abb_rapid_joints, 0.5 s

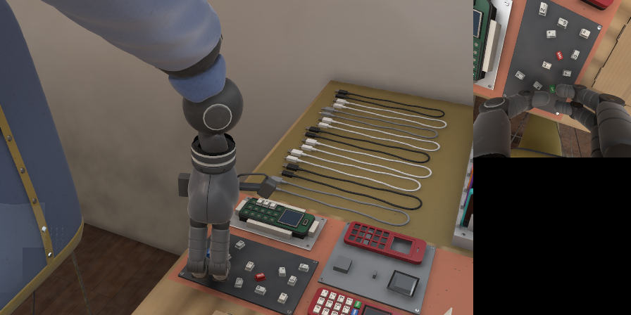R joints 129 8 -109 131 -55 21 -71, 458 97 17, 0 0 -100, 24 -97 0, 8, tips 0 -16 158, 15 15 160, -15 15 160. Torso joints 484. Camera 709 -463 573, -31 80 -52, 93 37 1
MoveAbsJ [129.4,8.2,-109.0,131.2,-54.9,21.2,-71.0], vmax, fine, tool0;
g_MoveTo 7.8;
Set_thumb [0.0,-15.6,158.4];
Set_index [15.2,14.7,160.1];
Set_middle [-15.2,14.5,159.8];
Set_torso [484.4];

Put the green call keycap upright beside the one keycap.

MoveAbsJ [128.7,8.0,-109.5,131.3,-54.9,20.3,-71.0], vmax, fine, tool0;
g_MoveTo 6.4;
Set_thumb [0.0,-13.7,158.4];
Set_index [15.2,12.6,160.0];
Set_middle [-15.2,12.6,159.7];
